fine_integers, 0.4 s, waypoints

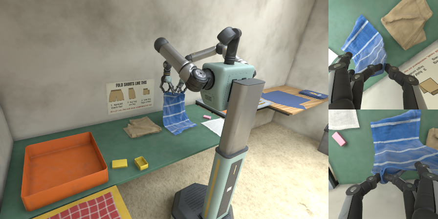R 579 -96 300, 1 0 -100, 0 100 0, 2, tips 0 -13 143, 23 78 145, 0 7 143, -23 83 144. L 579 108 325, 0 2 -100, 71 70 1, 0, tips 0 10 144, 23 -77 146, 0 -8 145, -23 -77 145. Base. Camera -664 945 830, 75 -51 -42, -53 -84 7
57930,-9637,29972,33,31346,67,203,0,-1287,14335,2303,7804,14483,0,686,14290,-2303,8320,14357,57858,10826,32466,-12139,-28897,-237,17,0,1025,14370,2303,-7746,14553,0,-762,14462,-2303,-7708,14548,0,0,0

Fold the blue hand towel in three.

58591,-9645,30160,19,31338,68,0,0,658,13380,2303,7812,14461,0,-1840,12838,-2303,8793,13972,58475,10821,32655,-12132,-28885,-230,0,0,141,13971,2303,-7740,14569,0,491,13881,-2303,-7718,14562,7,1,0
